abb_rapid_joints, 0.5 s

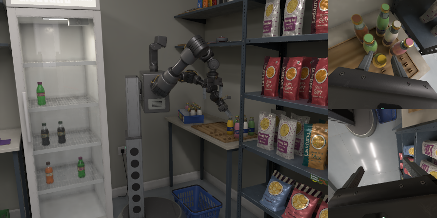R joints 148 40 -125 128 -69 37 -115, 398 -289 1203, -1 0 -100, 96 28 -1, 110. L joints 93 27 -114 87 -35 -17 -61, 695 145 959, 55 -28 -79, -46 -89 0, 52. Torso joints 786. Base. Camera -184 -2096 1499, 14 97 -20, 99 -15 -2
T_ROB_R: MoveAbsJ [148.2,40.3,-125.1,128.1,-69.1,37.3,-115.1], vmax, fine, tool0;
T_ROB_R: g_MoveTo 110.0;
T_ROB_L: MoveAbsJ [92.8,27.1,-114.0,87.5,-34.8,-16.8,-60.9], vmax, fine, tool0;
T_ROB_L: g_MoveTo 51.9;
Set_torso [785.8];
Set_base [0.0,0.0,0.0];

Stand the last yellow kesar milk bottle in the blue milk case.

T_ROB_L: MoveAbsJ [91.8,26.9,-114.1,86.9,-33.8,-17.2,-61.6], vmax, fine, tool0;
